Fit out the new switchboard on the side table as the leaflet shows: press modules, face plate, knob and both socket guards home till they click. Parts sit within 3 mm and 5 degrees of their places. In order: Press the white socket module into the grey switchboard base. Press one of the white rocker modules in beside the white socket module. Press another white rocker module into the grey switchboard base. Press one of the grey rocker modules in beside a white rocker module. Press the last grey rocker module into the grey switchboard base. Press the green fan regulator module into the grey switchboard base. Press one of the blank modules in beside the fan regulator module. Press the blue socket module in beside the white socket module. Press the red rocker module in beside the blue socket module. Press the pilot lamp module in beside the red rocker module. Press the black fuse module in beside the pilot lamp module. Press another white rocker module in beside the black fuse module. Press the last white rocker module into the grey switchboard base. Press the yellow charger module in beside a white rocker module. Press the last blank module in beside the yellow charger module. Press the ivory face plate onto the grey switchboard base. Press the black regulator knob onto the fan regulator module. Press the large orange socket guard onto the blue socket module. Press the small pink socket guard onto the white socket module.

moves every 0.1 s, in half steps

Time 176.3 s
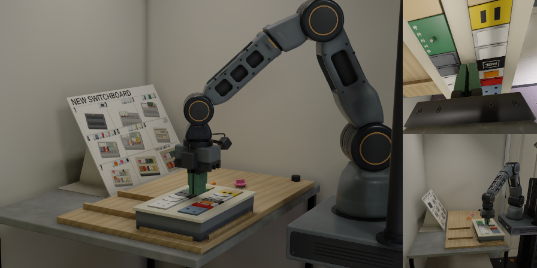C510 R502601630501600500587500450008e570500633

R527482537500500500537
R541494558
R558498580
R568500595
R572500600
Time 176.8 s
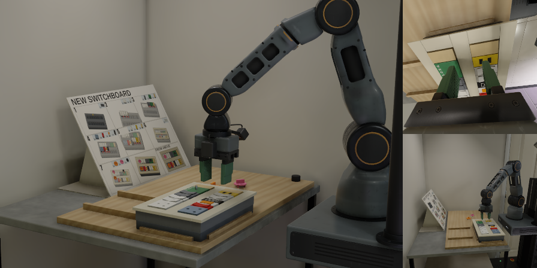C510 R513599644500600500587500450045e581496638

R574500602
R575500604502500500500
R575502604
R574502602
R574500602
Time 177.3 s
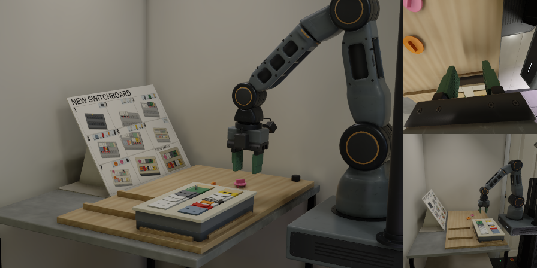C510 R536599675500600499586500450045e591494641

R575500604
R573500604
R575500604
R575500604
R575500604
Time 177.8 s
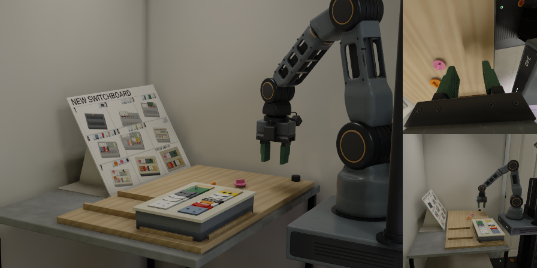C510 R557599703500600499586500450045e593495648

R572504600
R563514589
R553524574
R537538554
R522546534
